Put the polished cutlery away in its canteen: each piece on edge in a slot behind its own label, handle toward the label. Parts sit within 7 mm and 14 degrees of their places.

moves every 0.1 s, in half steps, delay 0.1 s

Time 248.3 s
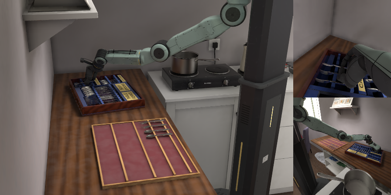C522 R409689765464593499484495599000t524543628i525570631m508553578r487551569e520623711

R500498504t499498500m500499506r500498505
R500500504m500499508r500499507
R499498506m500500507r500499507
R499496506i499500499m500500505r500500505
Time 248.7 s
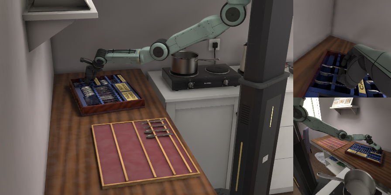C522 R409688766464593499484495599002t523541628i525572631m508552586r487549576e519621712

R500494504m500500504
R498488504r500500502
R500484504
R500488502
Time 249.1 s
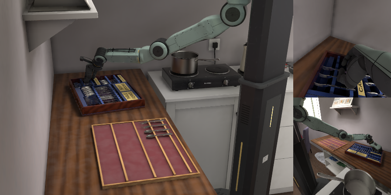C522 R409686767464593499484495599002t523541628i524572630m508552589r487549579e519621712

hold
hold
R500496500
R500486500e500486500
R500476500e498470502
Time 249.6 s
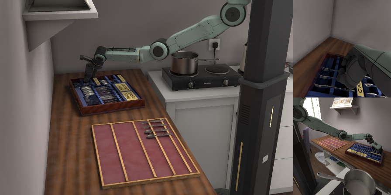C522 R409685767464593499484495599002t523541628i524572630m508552589r487549580e519620712

R502462500e500462500
R502452500e502460500
R500444500e502458500
R502452500e500458500
